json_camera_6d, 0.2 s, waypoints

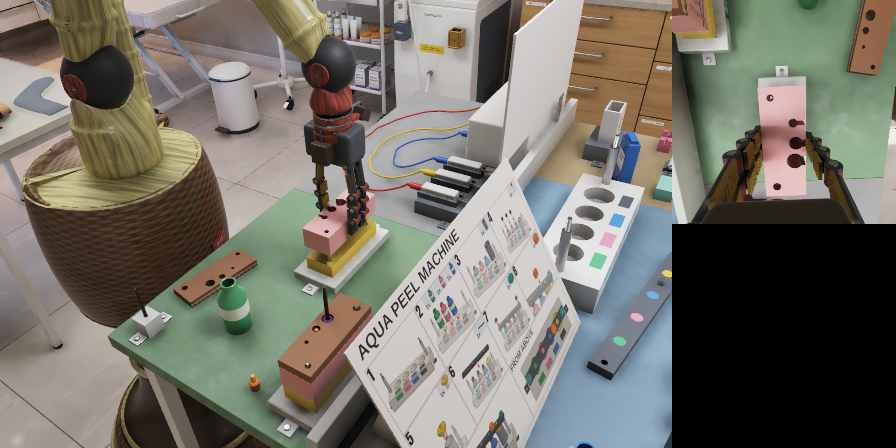R 8 -18 1009, 7 80 60, -83 -29 48, 55. Base. Camera 1569, -7 -80 -60
{"arm": {"position": [0.008, -0.018, 1.009], "rotation": [-0.560, 0.530, -0.637, -0.825, -0.294, 0.482], "gripper": 0.055}, "base": [0.000, 0.000, 0.000]}

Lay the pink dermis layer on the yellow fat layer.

{"arm": {"position": [0.008, -0.014, 1.013], "rotation": [-0.560, 0.530, -0.637, -0.826, -0.294, 0.481], "gripper": 0.045}, "base": [0.000, 0.000, 0.000]}
